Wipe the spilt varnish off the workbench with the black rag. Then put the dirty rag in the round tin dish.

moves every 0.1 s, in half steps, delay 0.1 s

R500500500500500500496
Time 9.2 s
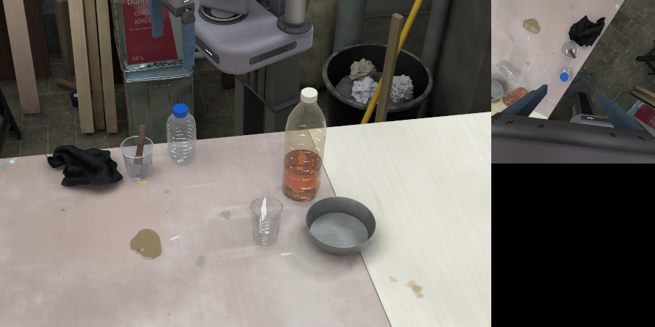C543 R469768633500600501444499583127e494687704

R489504495500496500500
R474512488500492500491
R450522479500486500500
R427532470500480500490
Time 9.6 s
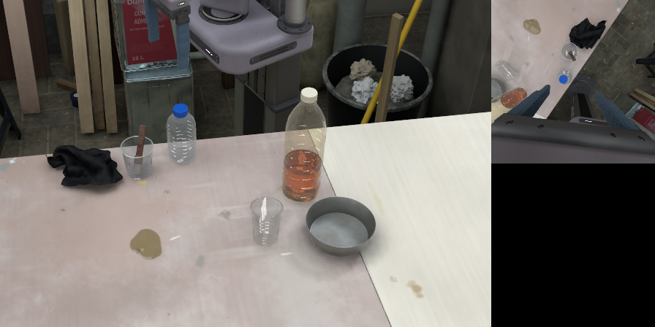C543 R463771630500600501439499579115e492688699

R413538464500474500500
R406542460499472502491
R405546462499472502500
R407550462498474501492
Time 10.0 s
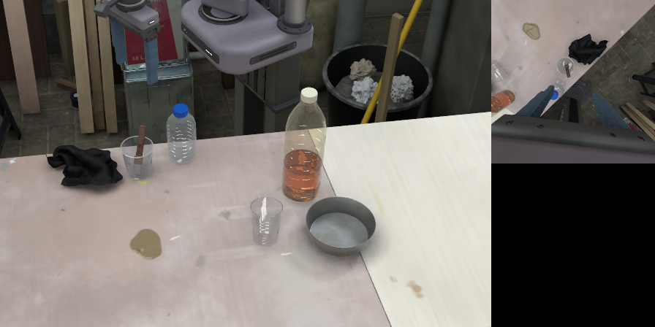C543 R444780622501600501425500566096e482692685

R411556463498476501500
R413562464499476502494
R418570465499478502500
R426578468499482504500
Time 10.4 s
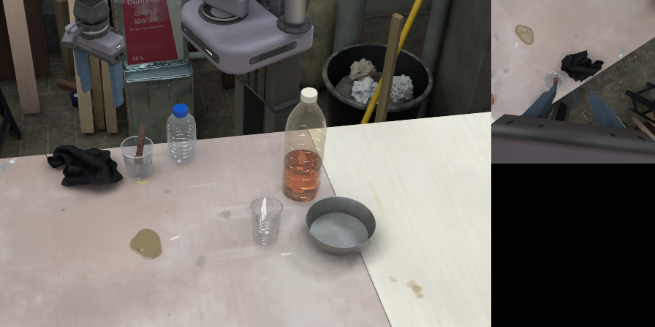C543 R425793614501600501414500551082e469701672

R437582473497486503500
R450584479498490501500
R465574483
R478554489499498502497
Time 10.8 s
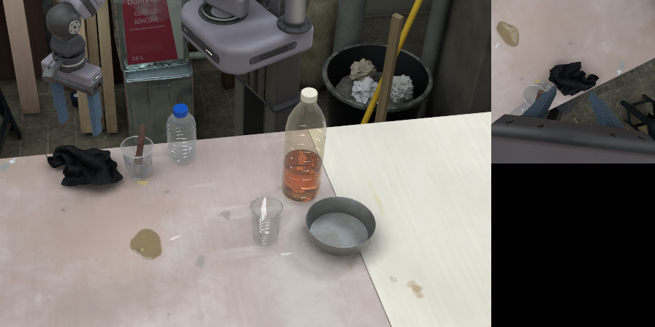C543 R414811610501600500410501544082e460712664

R489528495499500502497
R498510499
hold
hold
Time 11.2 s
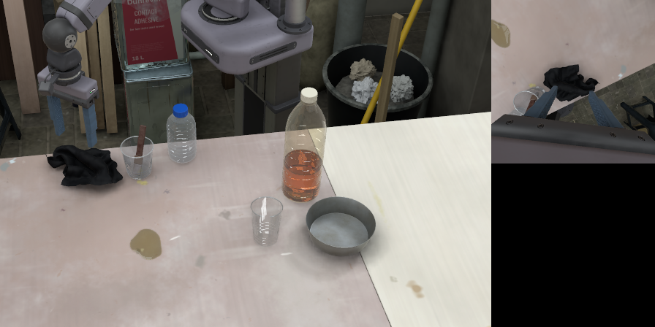C543 R413815609500600500410500544079e458714663

hold
hold
R502516501
R504536499
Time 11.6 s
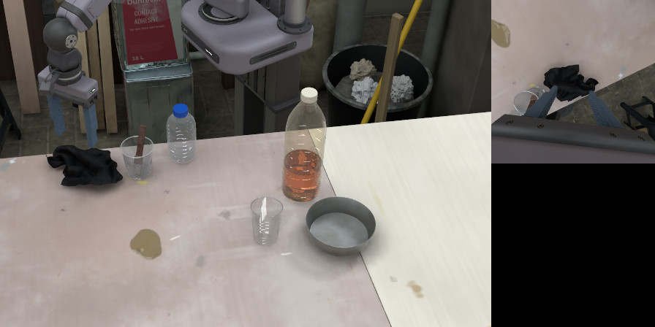C543 R414817609500600500410500544079e458714663

R508558500
R511574499
R508578500
R504572499
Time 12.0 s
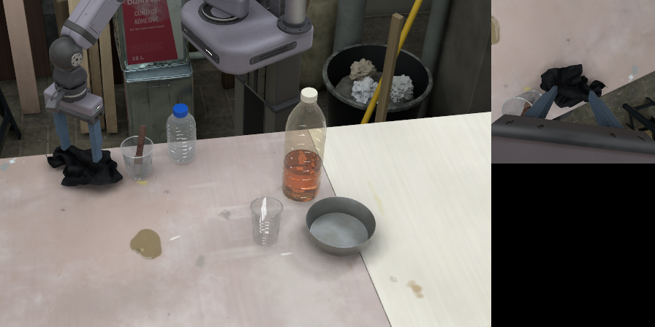C543 R415830609500600500410500544079e456720660

R502560501
R500550500500500500490
R500530500500500500490
R502518499500500500490
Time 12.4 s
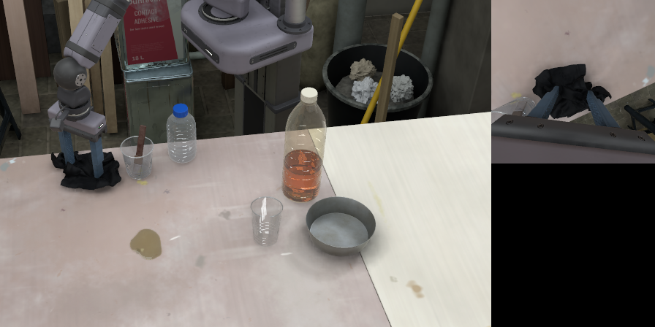C543 R415839609499600500410499545069e455724657

R504520501501500498490
R504520501499500498490
R504520501499500496490
R506520502501500496490
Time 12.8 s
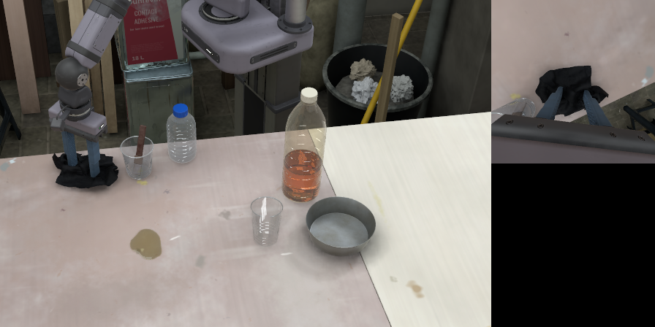C543 R415839609498600500410499544051e455724657

R506520502501500496490
R508520502501500496490
R506520502499500496490
R504512501499500496490
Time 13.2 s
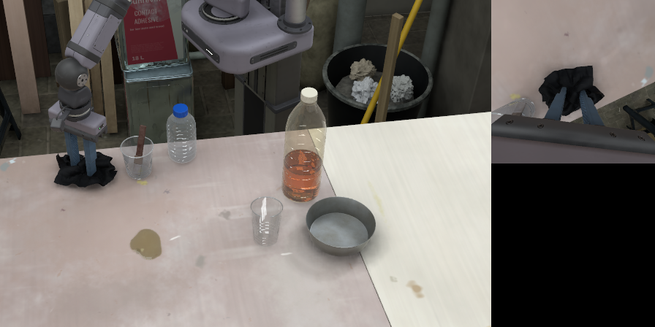C543 R415839609498600500410498544034e455724657

R503498497499498498490
R499472489496496499490
R491436481491494502490
R485412473486490504492
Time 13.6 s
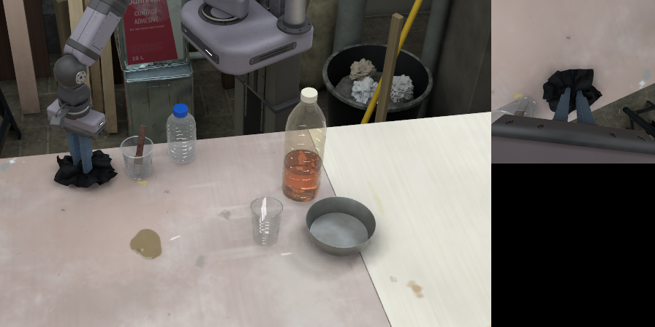C543 R414833606498600497409500542014e456721659

R490406462486488506493
R500414444483486508500
R514432423481484509500
R527456410478482510500
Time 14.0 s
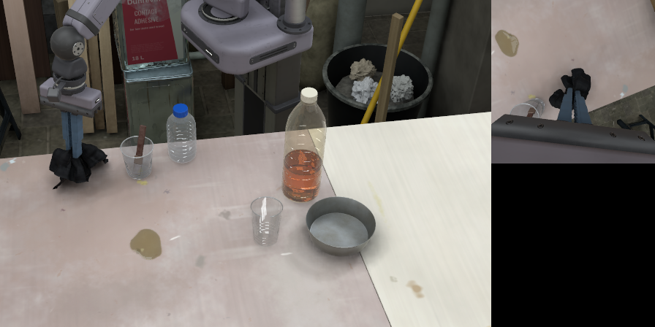C543 R414815594494598484405499532006e461714662

R537478404478482510500
R542496402478482510500
R548506402479484508500
R551516411481484509500
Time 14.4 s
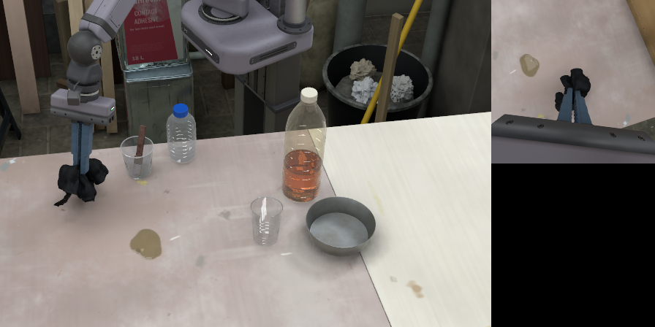C543 R423813573490594467402496520006e466715657

R556528425483488508500
R559540442488492505500
R559550463493494502500
R558554480
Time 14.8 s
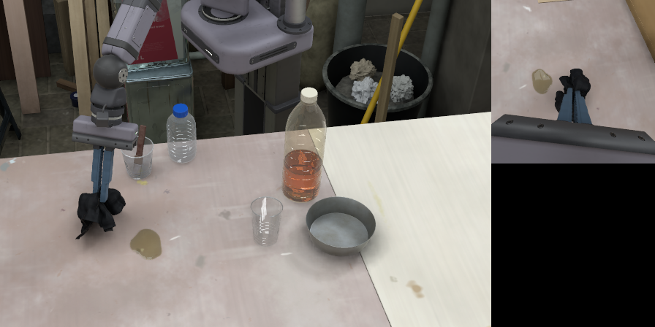C543 R436821561489590459401494513006e470719651

R557556490
R557558492
R554558493
R550552494
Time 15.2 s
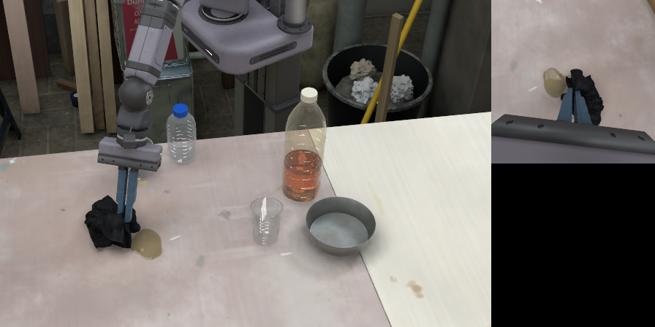C543 R448833559489590458401494513006e475723647

R541542495
R528530496
R513514498
R508512502
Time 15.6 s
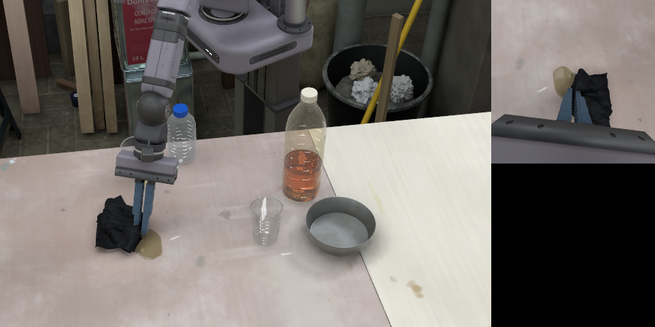C543 R454838558488590457401493513007e478725645

hold
hold
R504512499
R502510465
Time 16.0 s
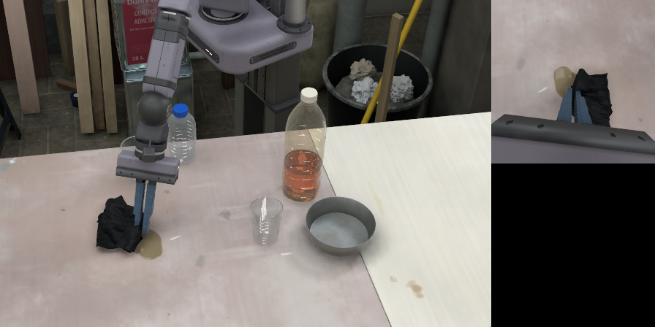C543 R454838558488590457401493513007e478725645

R501510425
R498508399
R498506408
R504506472
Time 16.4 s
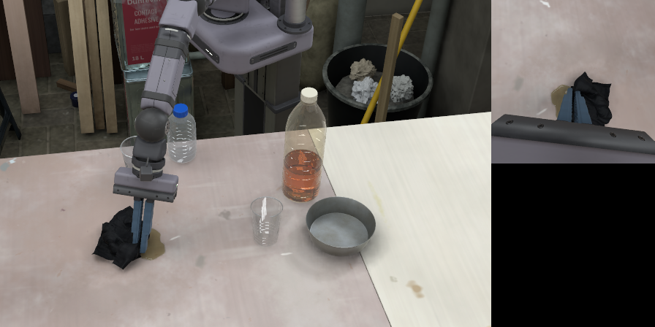C543 R454839540489590458401494513006e478742637

R512506543
R519506591
R520506608500500500500
R519506606
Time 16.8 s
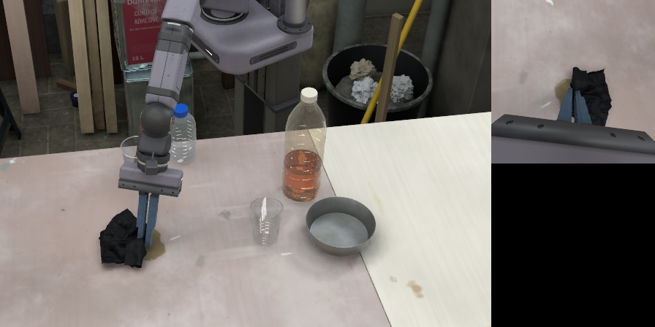C543 R458838554489589457401494513006e480727643

R516506592
R508508529
R498508456
R494506408
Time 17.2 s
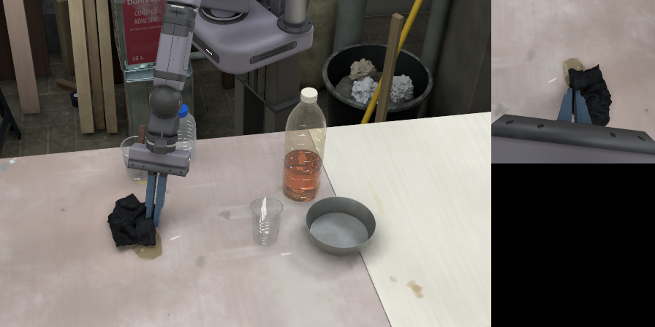C543 R459838560489589457401494513006e480723645

R492508393
R493506398
R495506411
R502506471
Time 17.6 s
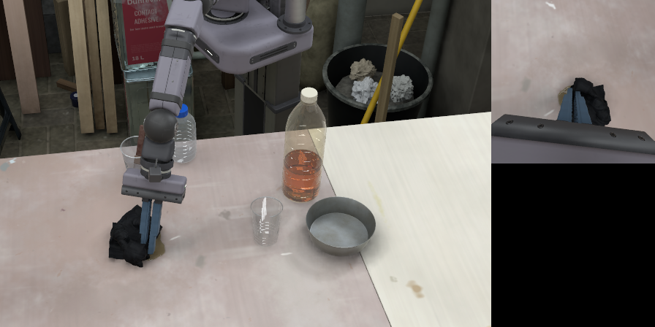C543 R458839540489590458401493513006e480742637

R512506545
R517506591
R520506610
R519506606
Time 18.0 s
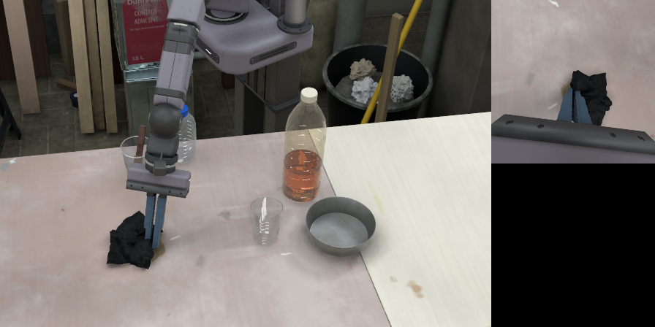C543 R462838554488589456401494513006e482727643

R517508591
R508508529
R498508458
R494508408
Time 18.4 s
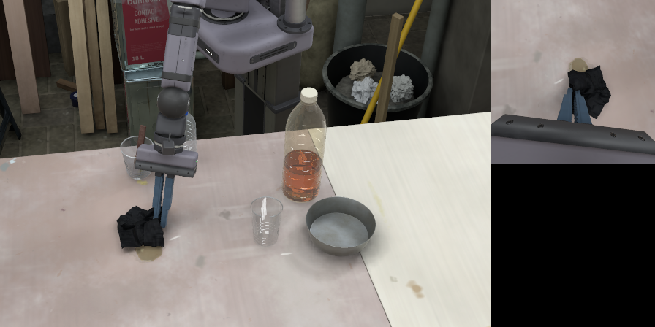C543 R463838560489589457401494513006e482723645

R494508394
R493508396
R494506408
R502506471
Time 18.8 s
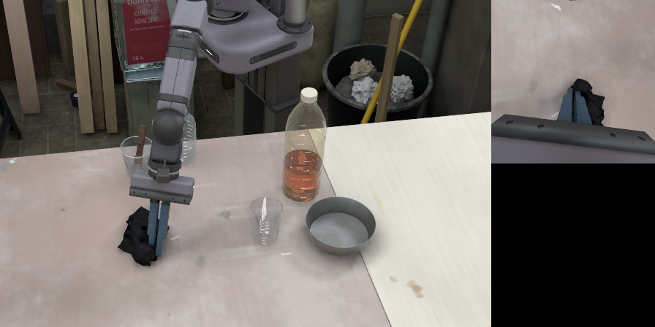C543 R462839539488590458401493513006e483742636

R512508545
R517508591
R520506610
R519508606
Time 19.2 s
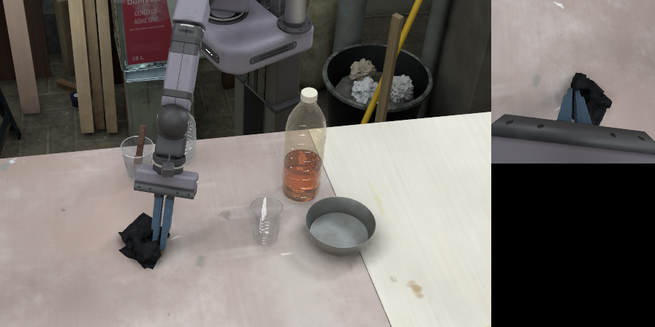C543 R466838553488589456401493513006e484727642

R516508592
R508508529
R500508458
R496508409
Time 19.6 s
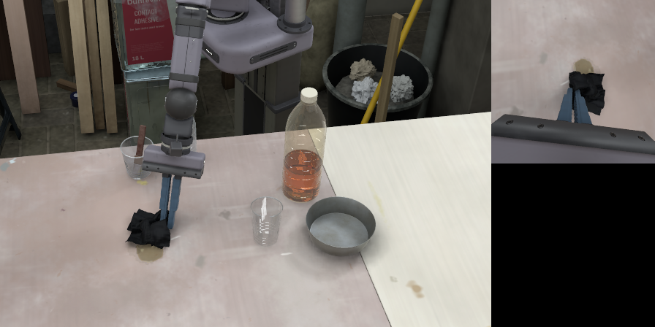C543 R468838559489589457401494513006e485723644

R492508391
R493506396
R495506411
R502506473
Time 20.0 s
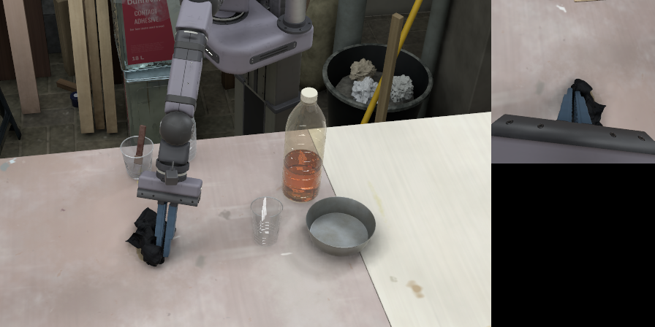C543 R467839538488590458401493513006e485742636

R510506545
R517506591
R520506608
R519508606
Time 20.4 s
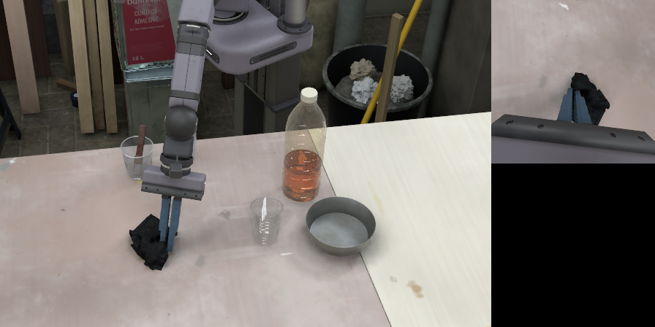C543 R470838552488589456401493513006e486727642

R517508591
R508508529
R500508458
R496508409
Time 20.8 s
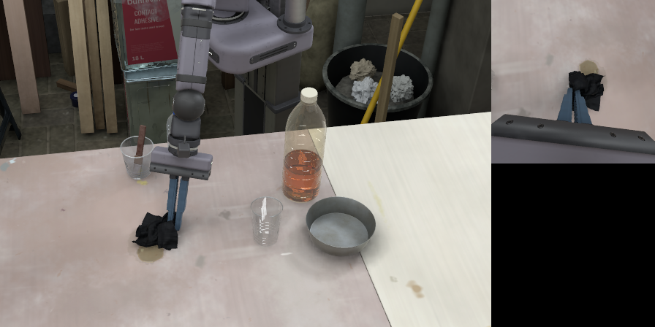C543 R472838556488590457401493513006e487723644

R494508392
R491508395
R493508410
R502506473
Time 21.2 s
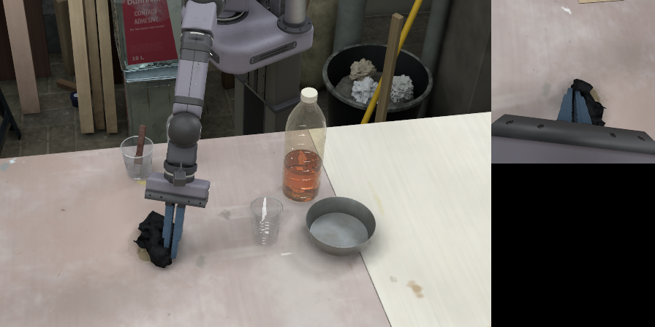C543 R471839537488590458401493513006e487743636

R512506545
R517506591
R520506608
R519506606
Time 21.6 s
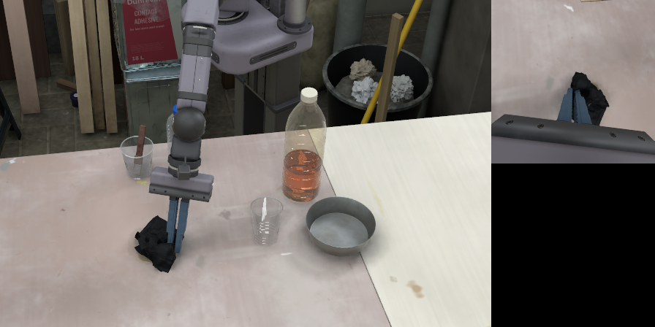C543 R474838551488589456401494513006e488727641

R516508592
R508508529
R500508458
R496508409
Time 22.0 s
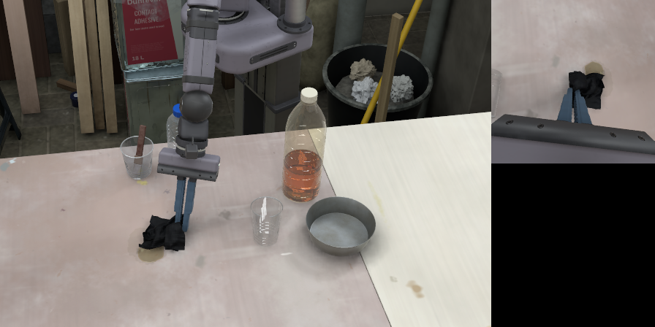C543 R476838557489589457401494513006e489723644

R492508393
R491508395
R496508407
R524506449
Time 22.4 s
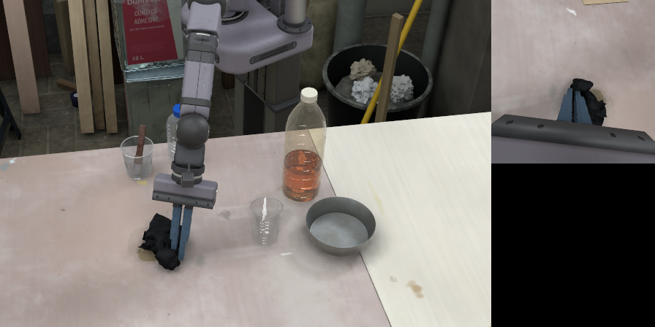C543 R475839536488590458401493513006e489744635

R554506495
R573506520
R578506527501500498500
R576506527
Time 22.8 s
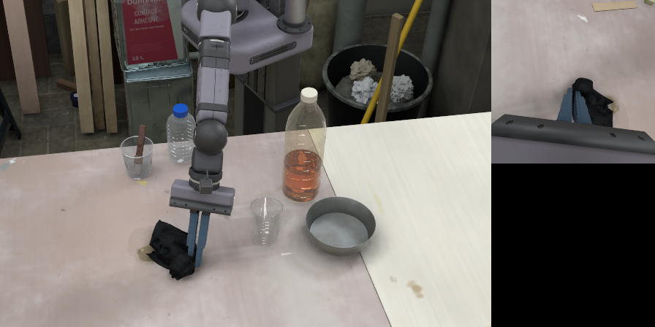C543 R488838537488590457401493513006e496740636

R571508527
R549508519
hold
hold
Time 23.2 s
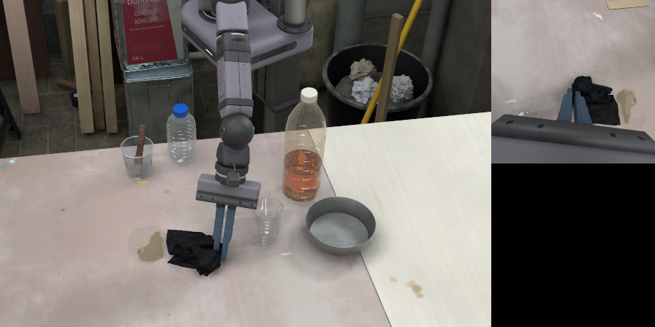C543 R498838541488589457401493513006e501736637

hold
R496492507500504500500
R486472511498510501500
R477442514496518501500
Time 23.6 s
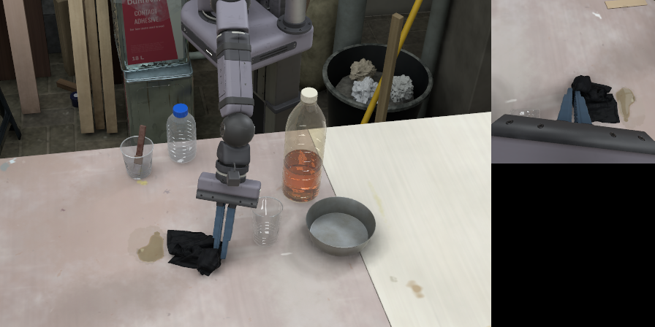C543 R497836542487589457402493516006e501733638

R467420519493524502500
R462410522493526504500
R460412524493528504500
R447436524493528504500
